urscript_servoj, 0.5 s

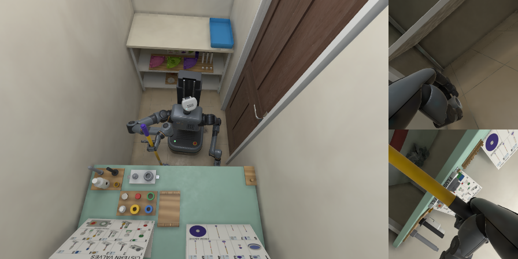R joints 86 73 -45 133 27 -115 -14, 489 -260 914, 38 -92 -3, 92 38 -2, 33, tips 17 -10 123, 24 40 66, 6 39 66, -13 36 60. L joints -31 24 -4 119 9 -41 18, 417 366 239, 16 2 -99, -98 -10 -16, 23, tips 17 -26 123, 25 -65 125, 6 -65 124, -13 -42 57. Torso joints 148. Base. Camera 853 65 2051, -44 1 -90, -10 99 6
servoj([1.4995, 1.2698, -0.7871, 2.3196, 0.4641, -2.0157, -0.2436]) # right
rq_move(168) # right
set_thumb([0.017, -0.010, 0.123]) # right
set_index([0.024, 0.040, 0.066]) # right
set_middle([0.006, 0.039, 0.066]) # right
set_ring([-0.013, 0.036, 0.060]) # right
servoj([-0.5367, 0.4214, -0.0633, 2.0756, 0.1501, -0.7175, 0.3062]) # left
rq_move(194) # left
set_thumb([0.017, -0.026, 0.123]) # left
set_index([0.025, -0.065, 0.125]) # left
set_middle([0.006, -0.065, 0.124]) # left
set_ring([-0.013, -0.042, 0.057]) # left
set_torso([0.148])
set_base([0.000, 0.000, 0.0000])

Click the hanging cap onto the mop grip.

servoj([1.3818, 1.2963, -0.8200, 2.4219, 0.3992, -2.0240, -0.1441]) # right
rq_move(161) # right
set_index([0.024, 0.042, 0.063]) # right
set_middle([0.006, 0.042, 0.061]) # right
set_ring([-0.013, 0.038, 0.058]) # right
servoj([-0.5341, 0.4179, -0.0679, 2.0583, 0.1452, -0.7018, 0.3066]) # left
rq_move(233) # left
set_thumb([0.020, -0.053, 0.115]) # left
set_index([0.024, -0.052, 0.121]) # left
set_middle([0.006, -0.053, 0.119]) # left
set_torso([0.200])
set_base([0.000, 0.000, -0.0001])
